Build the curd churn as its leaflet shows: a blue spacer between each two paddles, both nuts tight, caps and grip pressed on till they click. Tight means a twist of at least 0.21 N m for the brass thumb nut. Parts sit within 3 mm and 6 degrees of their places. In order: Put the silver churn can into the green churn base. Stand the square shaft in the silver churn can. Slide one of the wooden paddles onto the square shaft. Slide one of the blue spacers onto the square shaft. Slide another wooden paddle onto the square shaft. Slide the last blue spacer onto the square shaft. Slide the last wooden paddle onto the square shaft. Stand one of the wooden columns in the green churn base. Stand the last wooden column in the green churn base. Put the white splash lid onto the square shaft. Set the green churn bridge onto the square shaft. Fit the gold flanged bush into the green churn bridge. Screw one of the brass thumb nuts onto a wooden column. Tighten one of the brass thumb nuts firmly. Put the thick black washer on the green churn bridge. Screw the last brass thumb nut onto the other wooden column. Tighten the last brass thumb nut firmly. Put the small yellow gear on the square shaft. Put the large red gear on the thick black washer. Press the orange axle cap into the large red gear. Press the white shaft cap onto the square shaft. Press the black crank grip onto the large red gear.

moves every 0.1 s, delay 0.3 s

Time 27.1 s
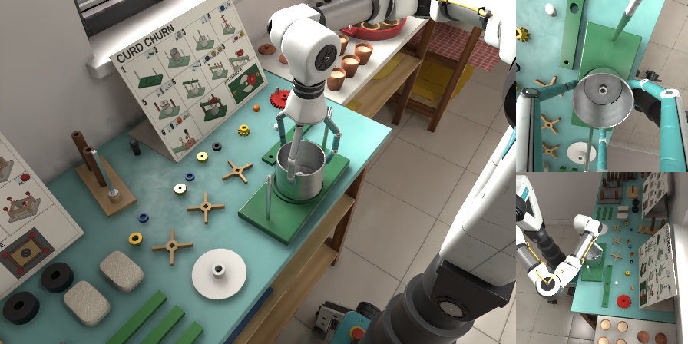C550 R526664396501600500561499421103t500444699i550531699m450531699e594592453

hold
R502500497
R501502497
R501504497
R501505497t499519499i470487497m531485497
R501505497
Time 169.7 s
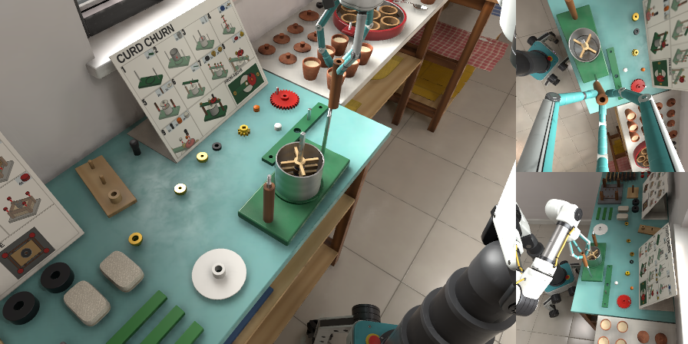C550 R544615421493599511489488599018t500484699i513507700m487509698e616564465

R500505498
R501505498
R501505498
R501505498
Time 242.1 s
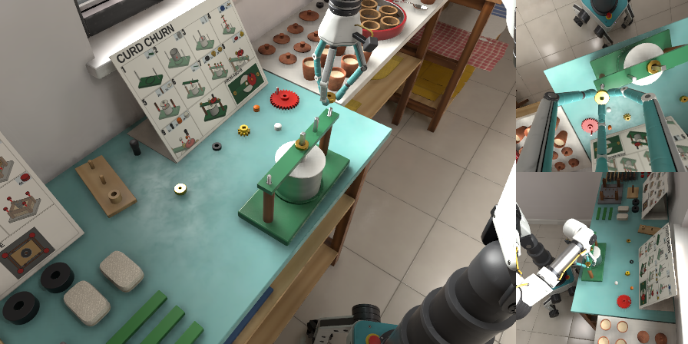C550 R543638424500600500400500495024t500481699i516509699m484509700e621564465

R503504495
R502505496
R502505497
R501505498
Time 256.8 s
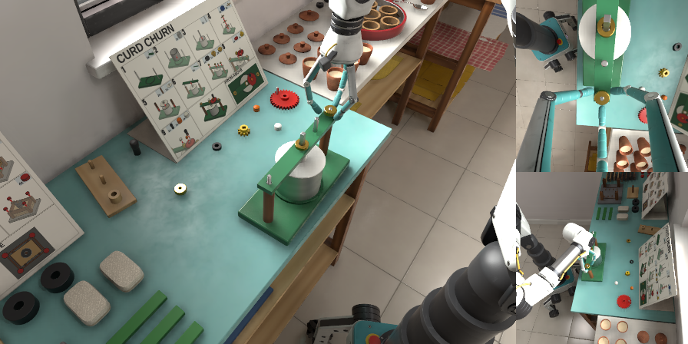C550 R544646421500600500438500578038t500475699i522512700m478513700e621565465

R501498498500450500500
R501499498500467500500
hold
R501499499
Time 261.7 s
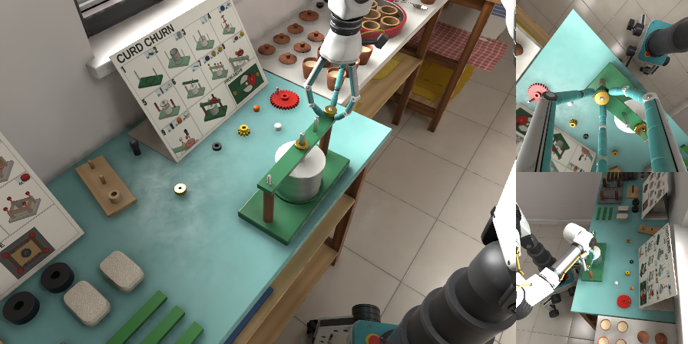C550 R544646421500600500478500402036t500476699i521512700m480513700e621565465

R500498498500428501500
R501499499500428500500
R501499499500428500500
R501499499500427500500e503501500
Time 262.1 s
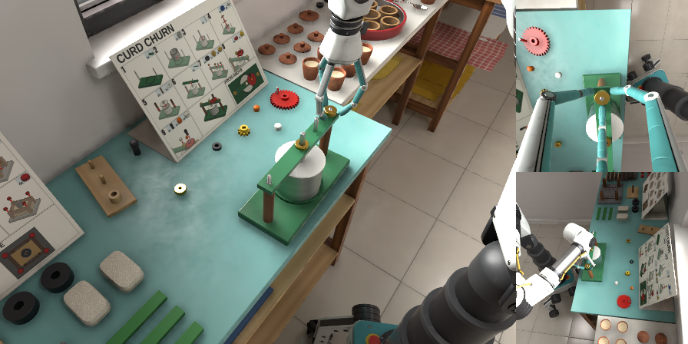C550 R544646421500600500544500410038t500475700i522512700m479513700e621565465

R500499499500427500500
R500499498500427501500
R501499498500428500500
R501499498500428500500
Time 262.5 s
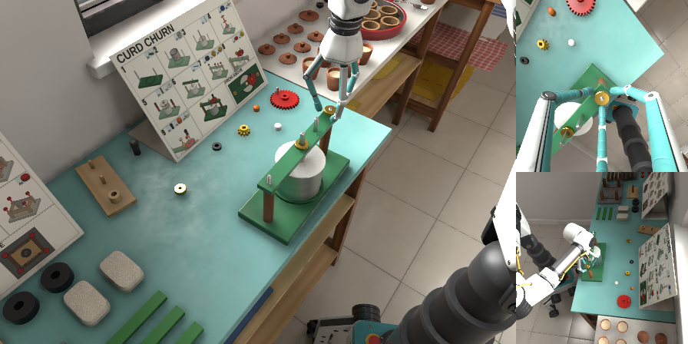C550 R544646421500600500595500468038t500475700i522512700m479513700e620565465

R501498499500428500500
R501498499500428500500
R501498499500428500500
R501499498500428500500
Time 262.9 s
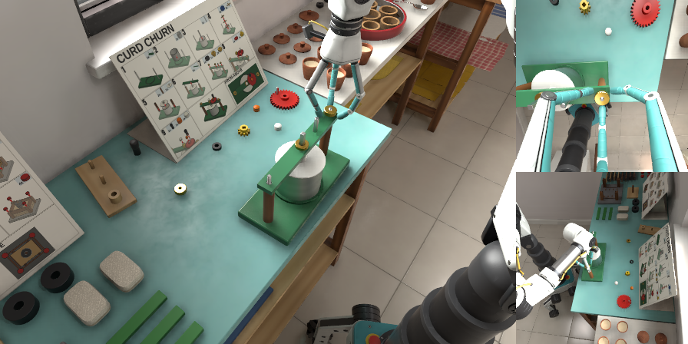C550 R544646421500600500584500554038t500475700i522512700m479513700e620565465

R501499498500427500500
R501499499500427500500e505501500
R500498499500428500500
R500498499500428500500
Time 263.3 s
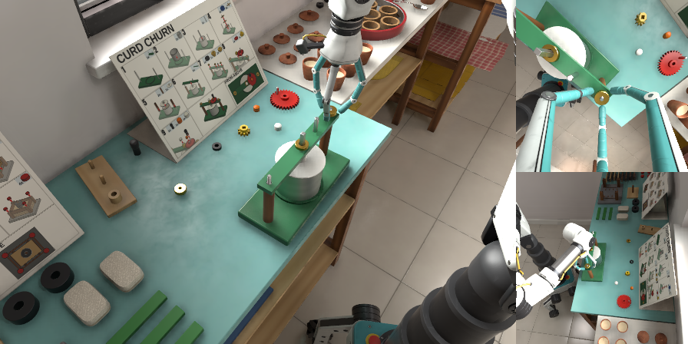C550 R544646421500600500521500598038t500475700i522512700m479513700e621565465

R501499498500428500500
R501499498500428500500
R501499498500427500500
R501499499500429499500
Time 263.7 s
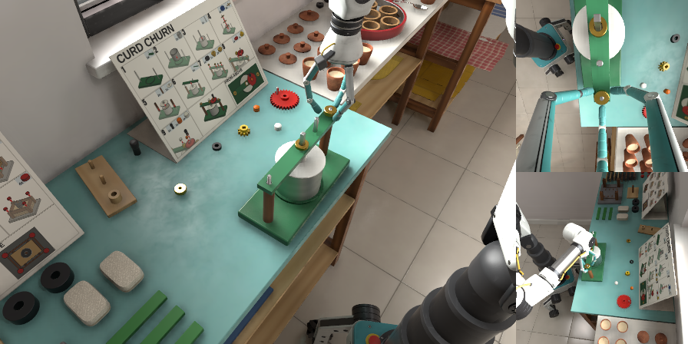C550 R544646421500600500446500584038t500475700i522512700m479513700e621565465

R501499499500438499500
R501499499500450500500
R500498499500467500500
hold
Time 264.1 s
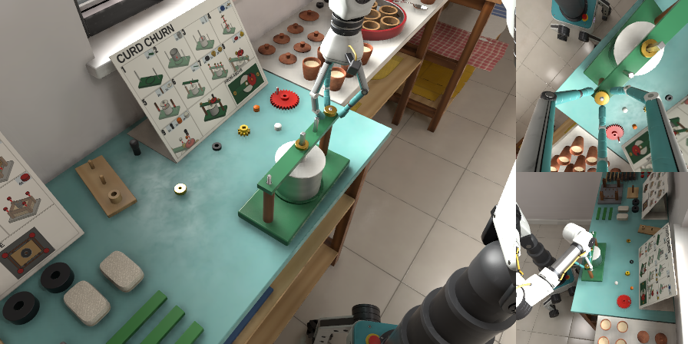C550 R544646421500600500405500531038t500475700i522512700m479513700e621565465

hold
hold
R501499498
hold
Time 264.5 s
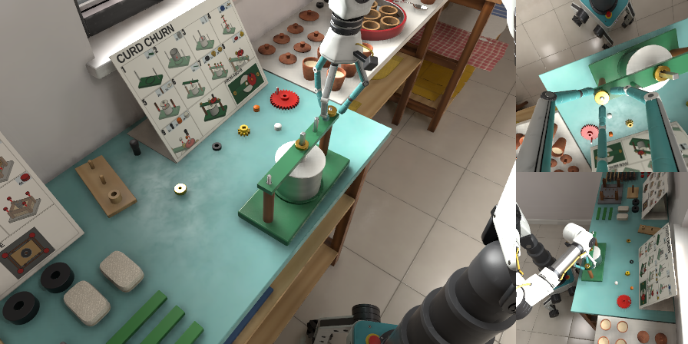C550 R544646421500600500400500495038t500475700i522512700m479513700e621565465

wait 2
R501499499500501500500t500506500i494497500m505497500
R501499499500503500500
R501499499500506500500t500506500i494497500m505497500
R501499499500511500500t500502500i498499500m505496500
R500499499500523500500t500503499i496498499m503497499
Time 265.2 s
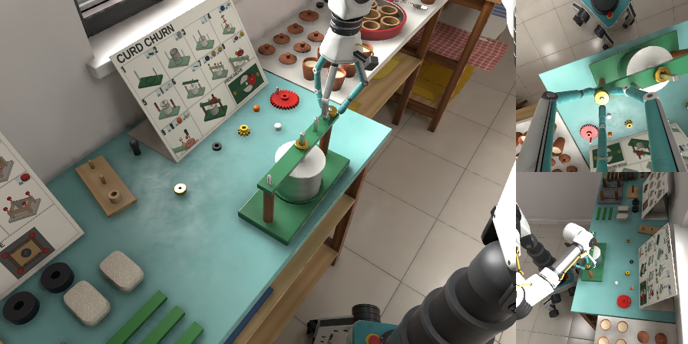C550 R544646421500600500400500495031t500478700i519511700m481512700e621565465

R500499498500536500500t500509497i489494496m509494496
R501499498500551500500t500512496i485492494m512492495
R501499498501563500500
R501498498501570500500t500510497e504501500
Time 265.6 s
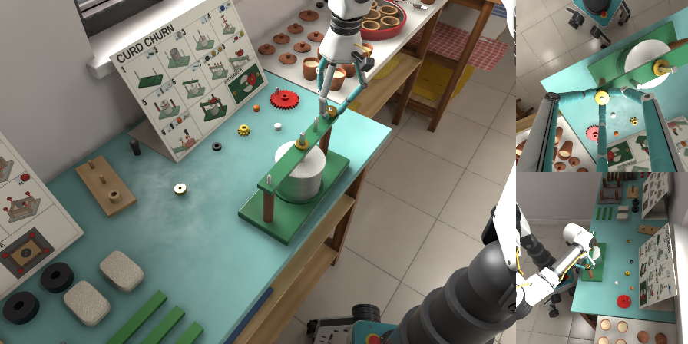C550 R544646421500600500401500510026t500481700i518509700m484510700e621565465

R500498498501573500500i486493495
R500498499500574501500
R500498499500575501500
R500498499500575501500
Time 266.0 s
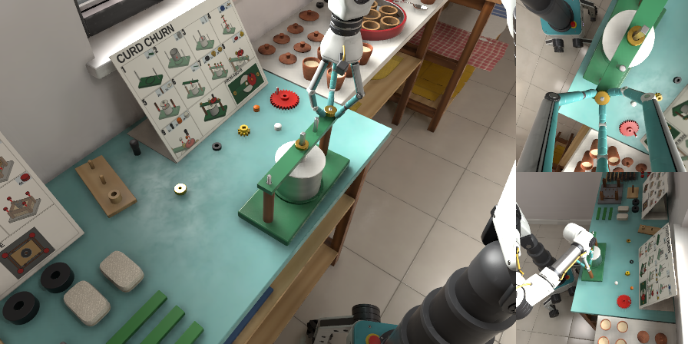C550 R544647421501600500428500570024t500482699i517509700m485510699e620565465

R500499499500575500500
R500499499500575500500
R500498499501575500500t500511497i486493495m513492495
R501498499501575500500t500512496i484492494m515491494
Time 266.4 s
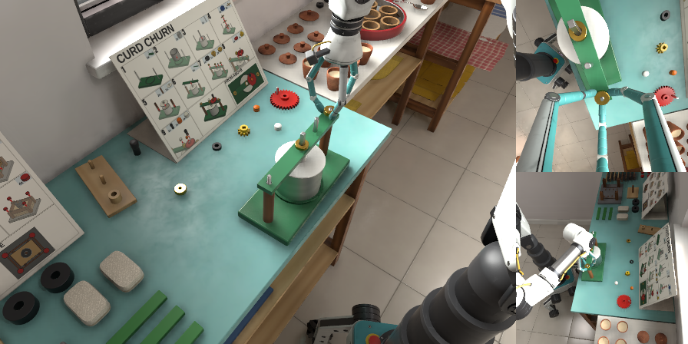C550 R544647421500600500501500600024t500482699i516509700m484510699e621565465

R501498499501575500500t500513496i482491494m517490494
R501498499500575500500t500514495i481490493m517489493e504501500
R501498499500575500500t500509497i487493495m512492495
R501498499500575500500
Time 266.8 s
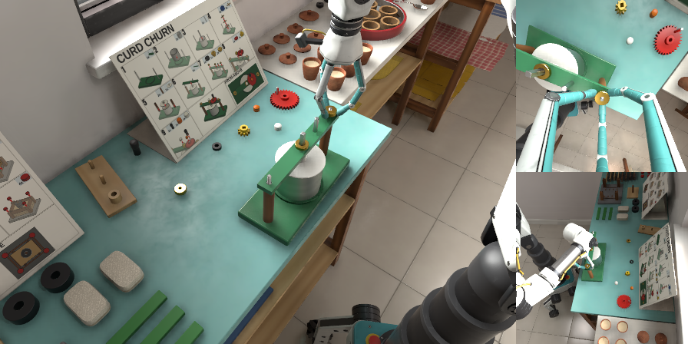C550 R544647421500600500574500568024t500482699i516509699m484510699e621565465

R501499499501575500500
R501499499501575500500
R501498499501575500500
R501498499500575500500
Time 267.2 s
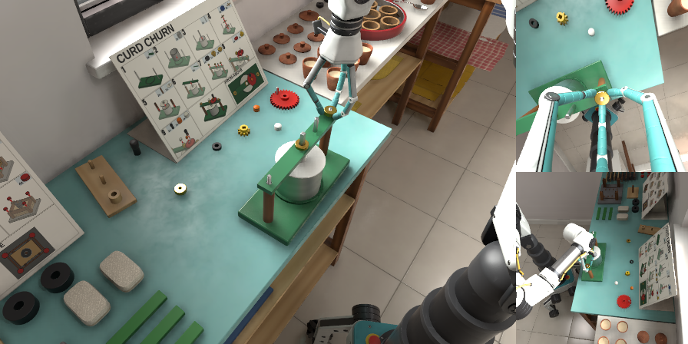C550 R544647421500600500598500482024t500482699i516509699m484510699e621565465

R501498499500575500500
R501498499500575500500
R501498498500575500500
R501498498500575500500
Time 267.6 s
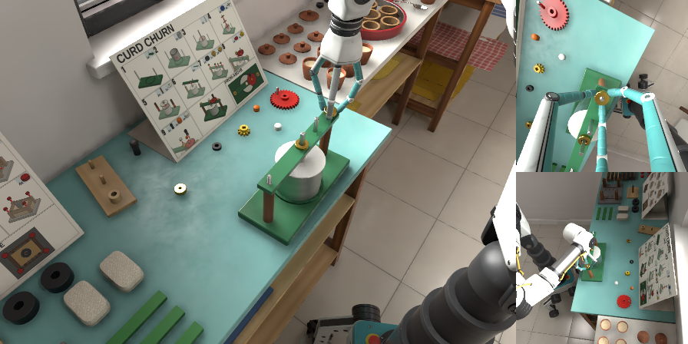C550 R544647421500600500563500422024t500482699i516509699m484510699e621565465

R501498498500574500500
R501498499500566500500e503502500
R501498499500555500500t500507498i490495497m509494497
R500498499500536500500t500502499i496498499m503498499
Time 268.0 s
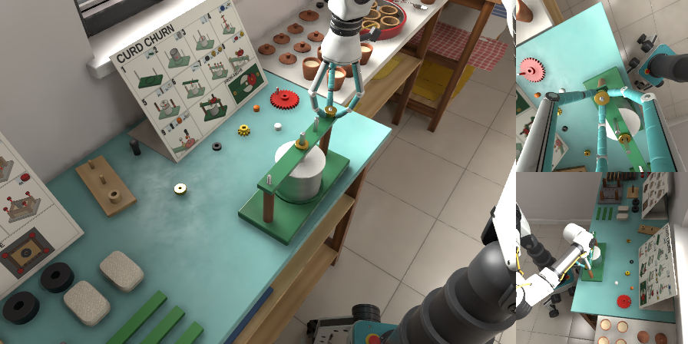C550 R544647421500600500486500401024t500482699i516509699m484510699e621565465

R501498498500520500500t500499500i501500500m499500500
Rt500499500i501501500m499500500
Rt500498500i501501500m498500500
Rt500498500i501501500m498501500
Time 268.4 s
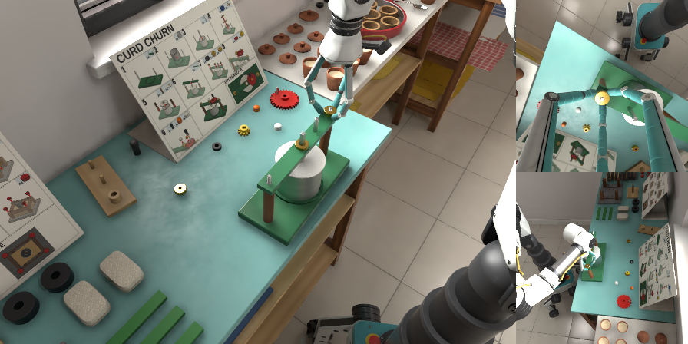C550 R544647421500600500434500425027t500481699i518509700m484511699e621565465

Rt500496500i504502500m496502500
R500499499i503502500
Rt500497500m497501500
hold
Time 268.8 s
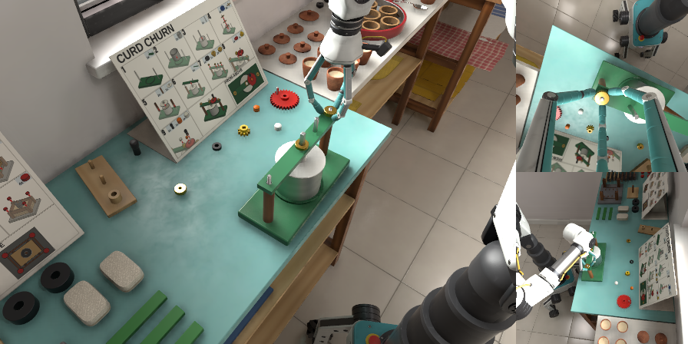C550 R544647421500600500432500427032t500478699i520511700m481512699e621565465

hold
hold
R501499498501488500500
R501499498501475500500
R501499498500459500500
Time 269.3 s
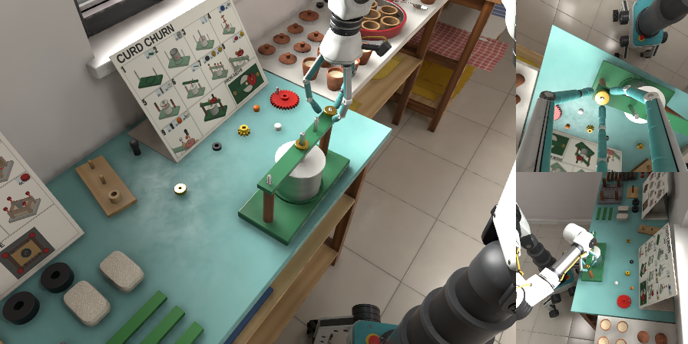C550 R544647421500600500432500427038t500475699i522512700m478513700e621565465

R501499499500447500500
R501499499500439500500
R501499499500435500500
R501498498500434500500
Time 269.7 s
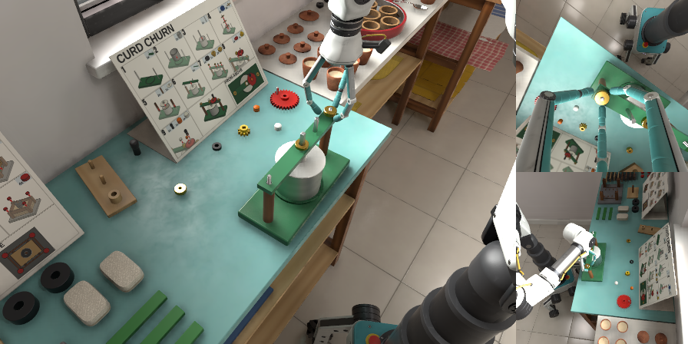C550 R544647421500600500449500414038t500475699i522512700m478513700e621565465

R500498498500434500500
R501498499500434500500
R501499499500433500500
R501499499500433500500
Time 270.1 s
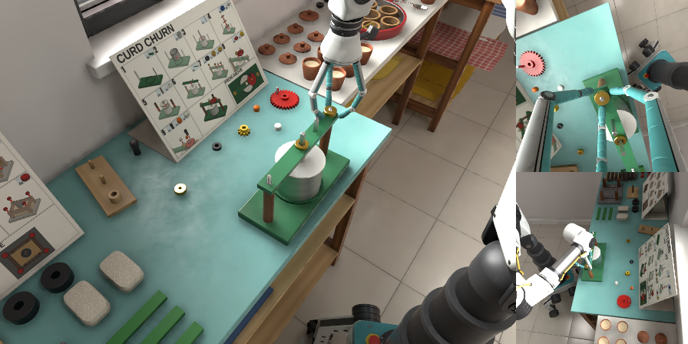C550 R544647421500600500523500403038t500475699i522512700m478513700e621565465

R500499498500433500500
R500499498500433500500
R501499498500433500500e504501500
R501499499500434500500
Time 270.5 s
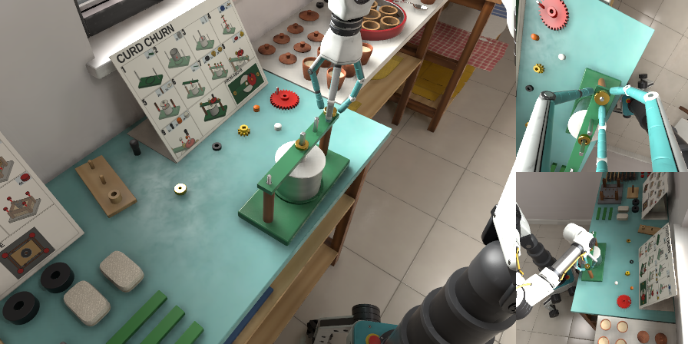C550 R544647421500600500577500436038t500475699i522512700m478513700e621565465

R501498499500435500500
R501498499500442500500
R501499498500452500500
R501499498500468500500
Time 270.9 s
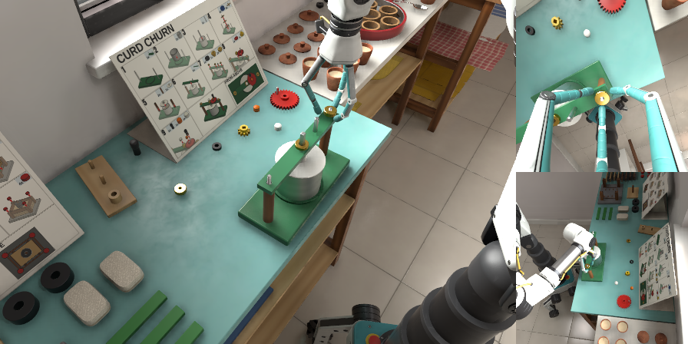C550 R544647421500600500599500512038t500475699i522512700m478513700e620565465

hold
hold
hold
hold
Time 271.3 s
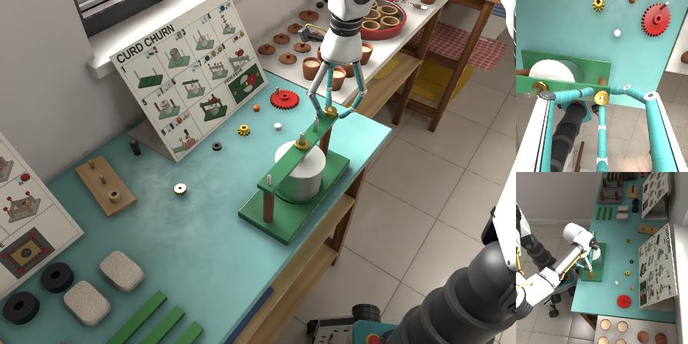C550 R544647421500600500583499556038t500475699i522512700m478513700e620565465

hold
Rt500502500i496498499m502498500
Rt500504500i494497499m504497500
Rt500504500i495498500m504497500
Rt500504500i496498500m504498500
Rt500504500i501501500m504498500
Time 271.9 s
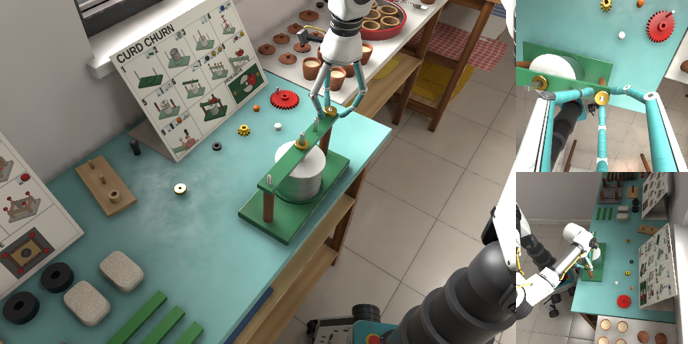C550 R544647421500600500580499561034t500476699i520511699m479512700e620565465

Rt500499500i499499499m501500499
Rt500509497i486492495m513493495
Rt500517494i475486490m523487491
R500499499500502500500t500516495i478488492m521488492
R500498499500510500500t500518494i475487490m523486490
R500498499500520501500
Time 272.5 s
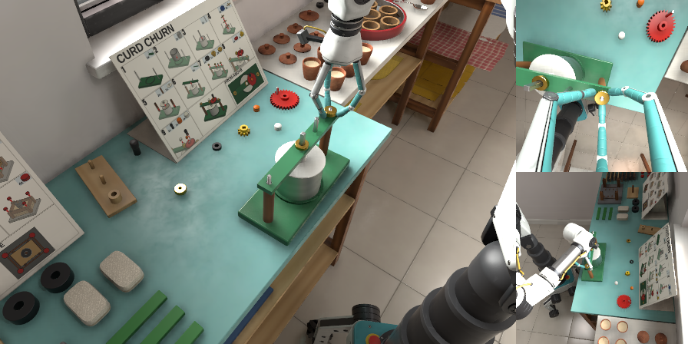C550 R544647421500600500580499561026t500480699i517509699m483510699e620565465

R501498499500529501500
R501498499500536501500
R501498499500539500500
R500499498500541500500
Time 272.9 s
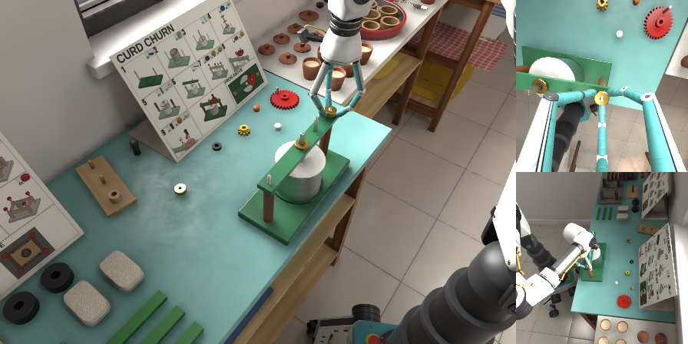C550 R544647421500600500586500550024t500482698i516509699m484509699e621565465

R500499498500542500500
R500498499500542500500
R501498499500537500500
R501498499500531500500
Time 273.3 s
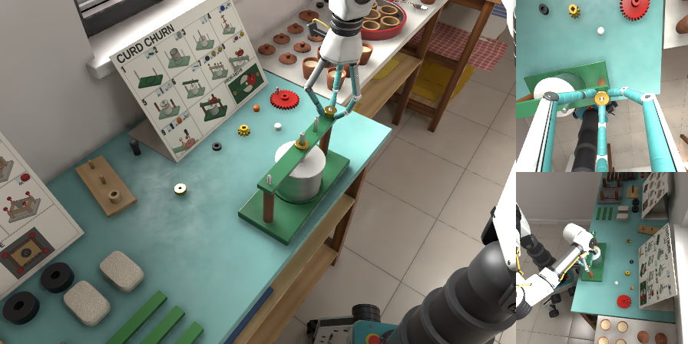C550 R544647421500600500599500510024t500482698i516509699m484509699e621565465

R501498499500526500500
R500498498500524500500
R500498499500523500500
R500498498501522500500
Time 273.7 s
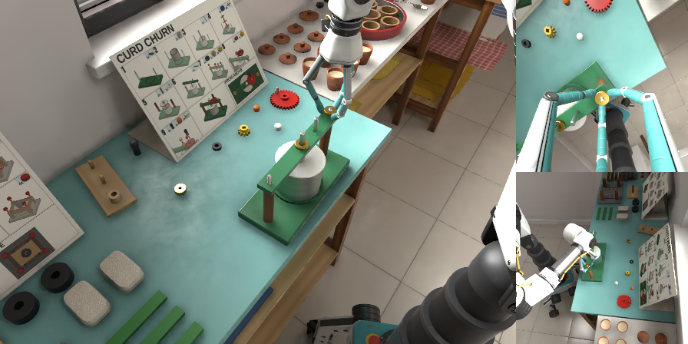C550 R544647421500600500597500475024t500482698i516509699m484510699e621565465

R501498499501522500500
R501498498501522500500e503502500
R501498499500522500500
R500498498500522500500t500516495i475489490m522483490
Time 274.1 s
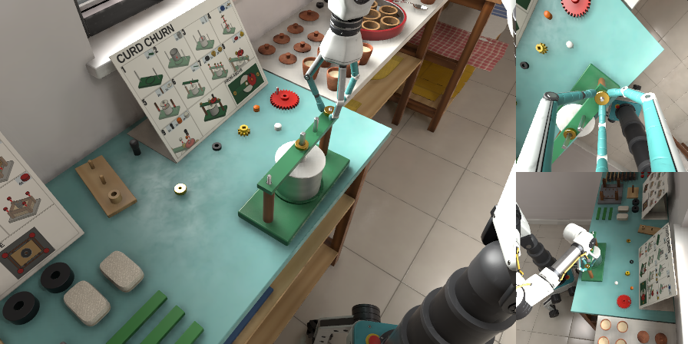C550 R544647421500600500586500448024t500482698i516509699m485510699e620565465

R500498499500523500500
R500498499500523500500t500519494i470488488m524480488
R500498499500523501500t500522492i467487485m528478486
R500498499500522501500t500524491i463485483m531476484
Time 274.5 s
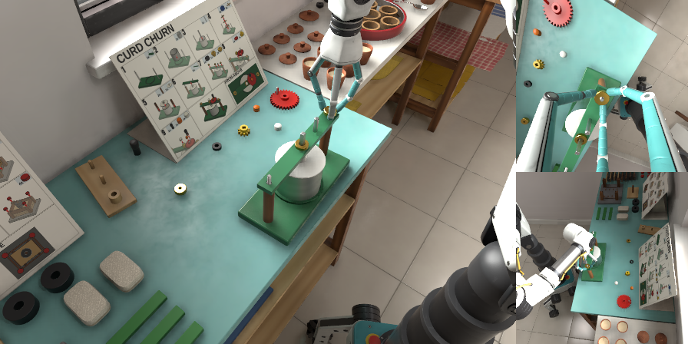C550 R544647421500600500573500431024t500482698i517507699m485511699e621565465

R500498498500522501500i463486483
R500498498500521500500m530475484
R500498498500518500500m530474484
R500498498500514500500
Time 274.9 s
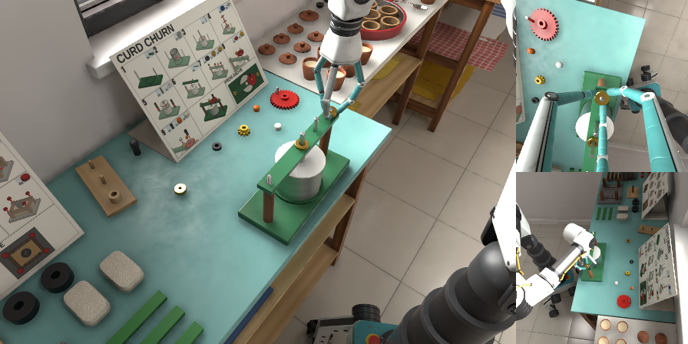C550 R544647421500600500554500416023t500482698i516507699m485511699e621565465

R500498498501510500500i462487484m529473484
R500498499501508500500
R500498499501508500500
R500498499500508500500
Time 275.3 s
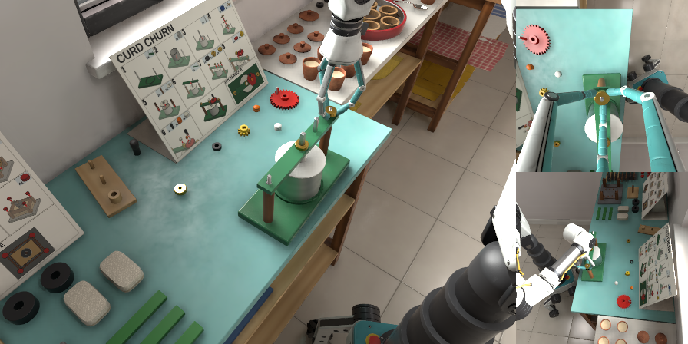C550 R544647421500600500534500406023t500482698i516507699m486511699e621565465

R500498499500508500500
R500498499500507500500i466484484m528472484
R500498499500507501500
R500498499500508501500
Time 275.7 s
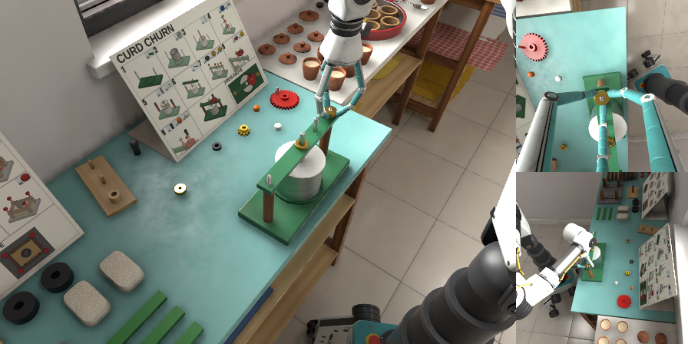C550 R545647421500600500526500403023t500482698i514510699m486511699e620565465

R500498499500508500500
R500498499500508500500i465483483m531479484
R500498499500508500500
R500498499501508500500
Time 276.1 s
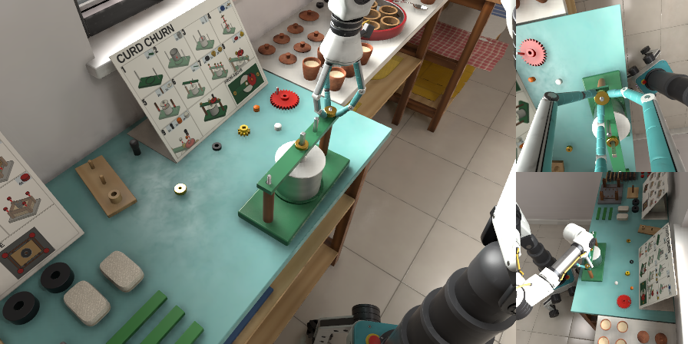C550 R544647421500600500518500402023t500482698i515510699m483506699e621565465

R501498499501508500500
R500498499501508500500t500523492m532479484
R500498499500508500500
R501498499500508500500
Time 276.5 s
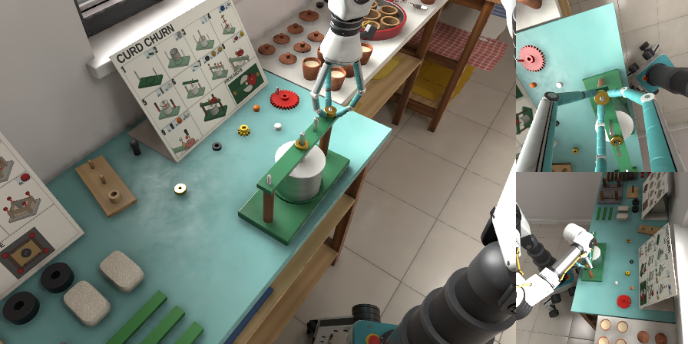C550 R544647421500600500511500401023t500482698i515509699m484507699e621565465

R501498499500508500500
R501498499500508500500
R501499499500508500500
R501499499500508500500i462487483m530476484
